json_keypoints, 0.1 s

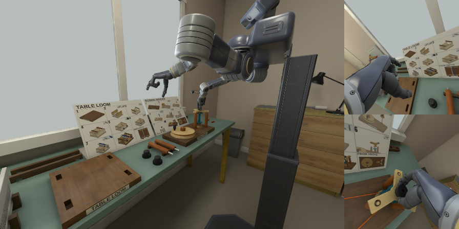R 537 -293 226, 0 0 -100, 64 -77 0, 30, tips 8 25 123, 25 67 125, 9 71 125, -10 42 56, -22 41 51. L 462 340 412, 39 13 -91, -76 -51 -40, 57, tips 15 2 124, 15 -96 125, 6 -44 74, -10 -40 66, -22 -39 60. Base. Camera -90 812 438, 65 -73 -21, -74 -67 0
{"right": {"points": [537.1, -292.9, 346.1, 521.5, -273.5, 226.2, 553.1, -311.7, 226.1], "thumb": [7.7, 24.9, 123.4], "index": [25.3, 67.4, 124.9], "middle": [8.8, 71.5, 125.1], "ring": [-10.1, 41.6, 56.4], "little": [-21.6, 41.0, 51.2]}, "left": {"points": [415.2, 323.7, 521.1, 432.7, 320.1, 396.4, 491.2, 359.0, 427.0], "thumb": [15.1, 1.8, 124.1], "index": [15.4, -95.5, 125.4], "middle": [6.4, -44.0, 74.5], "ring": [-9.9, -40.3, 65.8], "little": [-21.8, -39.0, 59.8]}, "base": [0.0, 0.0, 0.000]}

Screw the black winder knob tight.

{"right": {"points": [536.0, -293.6, 346.3, 524.2, -279.2, 226.4, 546.9, -307.3, 226.2], "thumb": [6.6, 24.9, 123.4], "index": [25.3, 66.4, 124.9], "middle": [9.8, 71.5, 125.1], "ring": [-9.1, 40.6, 57.4], "little": [-21.6, 41.0, 52.2]}, "left": {"points": [414.8, 323.6, 521.3, 432.1, 320.0, 396.5, 490.9, 359.0, 427.3], "thumb": [15.0, 1.9, 124.6], "index": [15.4, -95.7, 125.4], "middle": [6.4, -44.1, 73.7], "ring": [-10.1, -40.0, 65.7], "little": [-21.6, -39.1, 59.9]}, "base": [0.0, 0.1, 0.000]}
